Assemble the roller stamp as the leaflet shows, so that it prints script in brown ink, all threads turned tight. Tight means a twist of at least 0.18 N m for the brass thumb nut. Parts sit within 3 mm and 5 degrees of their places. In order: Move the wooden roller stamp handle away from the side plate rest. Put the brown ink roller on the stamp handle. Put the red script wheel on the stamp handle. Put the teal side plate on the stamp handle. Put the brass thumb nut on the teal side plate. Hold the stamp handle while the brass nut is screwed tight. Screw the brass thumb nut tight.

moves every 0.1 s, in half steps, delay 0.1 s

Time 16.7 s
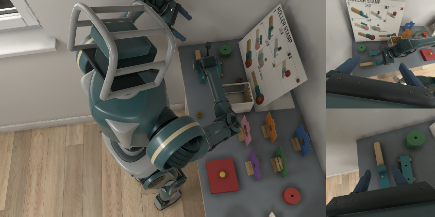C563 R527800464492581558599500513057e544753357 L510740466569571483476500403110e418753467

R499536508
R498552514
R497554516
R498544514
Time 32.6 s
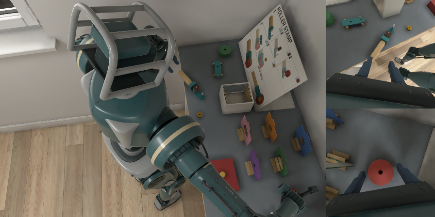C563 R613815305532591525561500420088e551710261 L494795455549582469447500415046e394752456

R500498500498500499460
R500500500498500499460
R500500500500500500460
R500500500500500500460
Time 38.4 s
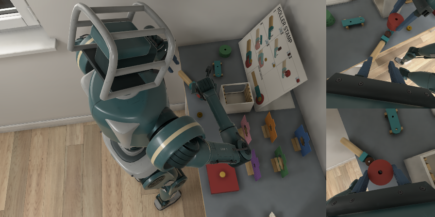C563 R527803425502591541600500495062e552758332 L494795455549582469447500415046e394752456

R498510499
R500510500
R500510500
hold
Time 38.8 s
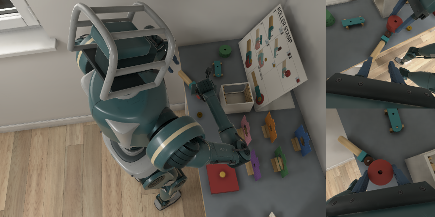C563 R527806425502591541600500495062e551759332 L494795455549582469447500415046e394752456

hold
R500500500
hold
R500502500
R500510500
R500520500
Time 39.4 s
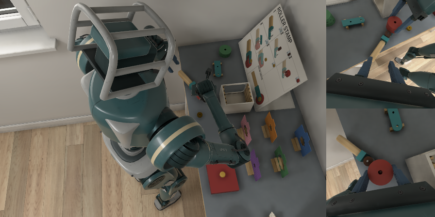C563 R527807425502591541600500495062e551759331 L494795455549582469447500415046e394752456

R500524500
R500522500
R500516500
R500512500500500500518
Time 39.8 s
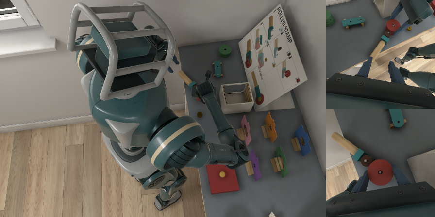C563 R527812425502591541600500495062e550760331 L494795455549582469447500415046e394752456

hold
hold
hold
R500498500
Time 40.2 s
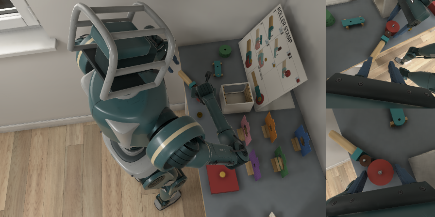C563 R527813425502591541600500495080e549761331 L494795455549582469447500415046e394752456

R501486498
R500468500500500500474
R499448508497502501500
R499436521494502500500
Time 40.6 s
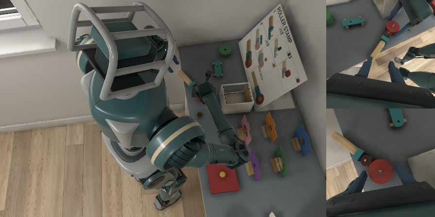C563 R527808425502591541600500495075e551759332 L494795455549582469447500415046e394752456

R503438543494502500500
R509452564496502501500
R518476580
R529494592
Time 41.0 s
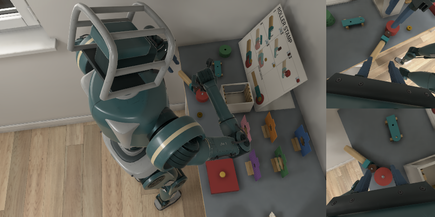C563 R529797438502593537600500494054e550754346 L494795455549582469447500415046e394752456

R542506591506498500500
R552512586511494499500
R557516576513494500500
R557516563513494500500
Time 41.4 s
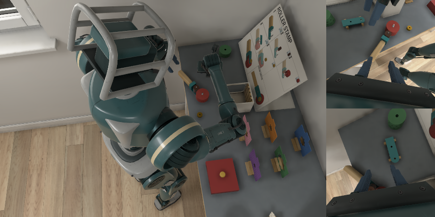C563 R537798454501591541600500496054e547749358 L494795455549582470447500415046e394752456

R551518548513494498500
R543518535513494498500
R529520522511496499500
R515520513506498500500
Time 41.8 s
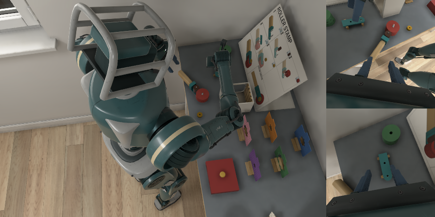C563 R547802464500588548600500500054e546747362 L494795455549582469447500415046e394752456

R504514506
hold
hold
hold
hold
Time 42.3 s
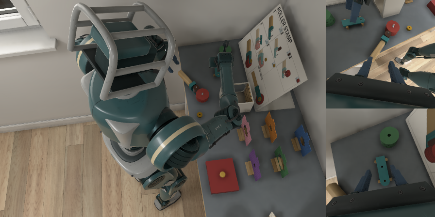C563 R548804465499587550600500501054e545747363 L494795455549582469447500415046e394752456

R503512505
R504524508
R503534509
R503536509
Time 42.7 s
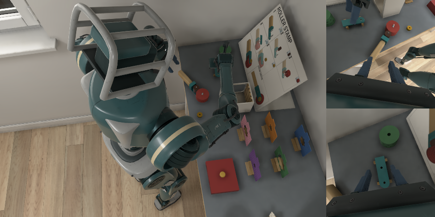C563 R548808466499587550600500501054e543748365 L494795455549582469447500415046e394752456

R499530508
R500522506
hold
hold
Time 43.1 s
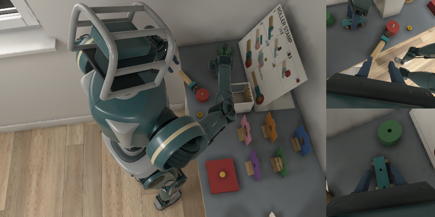C563 R548813468499587550600500501054e539747368 L494795455549582469447500415046e394752456

hold
R501500498501500498460
R500500500500500500460
R500502500500500500460
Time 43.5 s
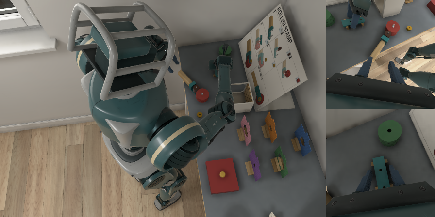C563 R548813468500587550600500501039e540748367 L494795455549582469447500415046e394752456

R499500502500500500461
R500500500
hold
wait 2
R497486497
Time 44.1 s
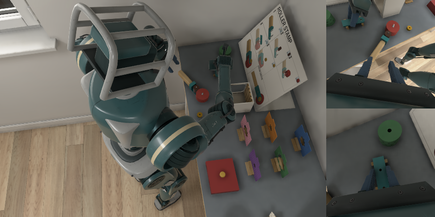C563 R548813468500587550600500501031e540747368 L494795455549582469447500415046e394752456

R492470493
R480458485500490500500
R464456474498480499500
R447456455496472501500
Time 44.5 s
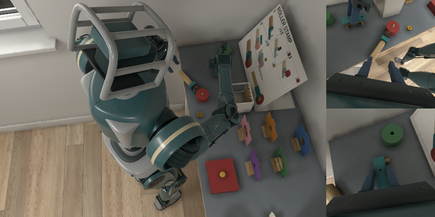C563 R544805464497587550600499508031e545748362 L494795455549582469447500415046e394752456

R433462440496468501500
R428468430497464501500
R428474424497464501500
R430480418497464501500e519516443
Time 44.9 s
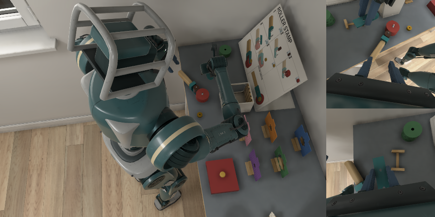C563 R530798450485588546595499531031e552750351 L494795455549582469447500415046e394752456

R434486419499466502500e514516444
R437494423499468502500
R443500429501472503500
R452510440501476503500
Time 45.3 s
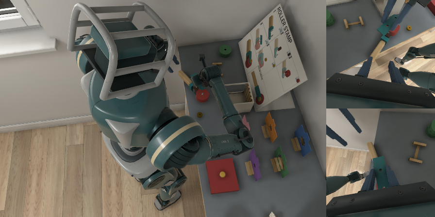C563 R517796434475587542585500552031e554753339 L494795455549582469447500415046e394752456

R464516455501480503500
R477520474501486503500
R487520487501492503500
R496514494500496500500
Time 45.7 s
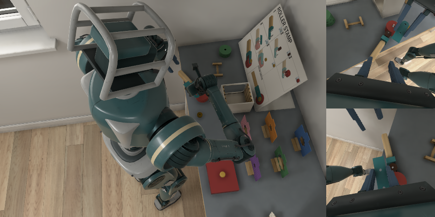C563 R511800427469586540579500561031e554755334 L494795455549582469447500415046e394752456

hold
hold
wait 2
R510504509
R522506518
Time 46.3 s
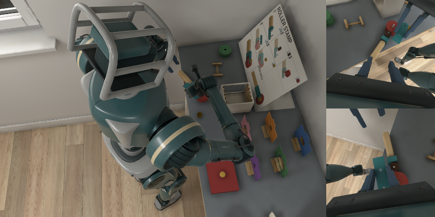C563 R512801427469587539579500561031e554755335 L494795455549582469447500415046e394752456

R532508525
R533508528
R527506521
R518506514
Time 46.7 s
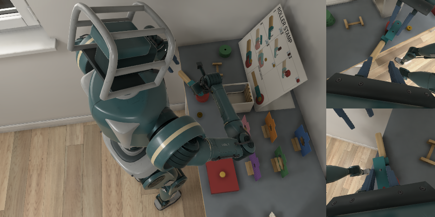C563 R518802433469587539579500561031e554754338 L494795455549582469447500415046e394752456

R510508508
R503510503
R500512500
R500512500
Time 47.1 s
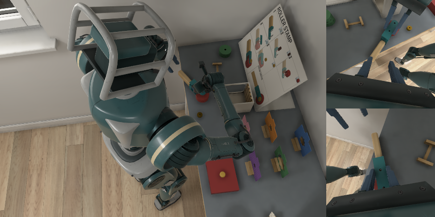C563 R519804434469587540579500561031e554754339 L494795455549582469447500415046e394752456

R500512500
R500512500
R500510500
R500508500
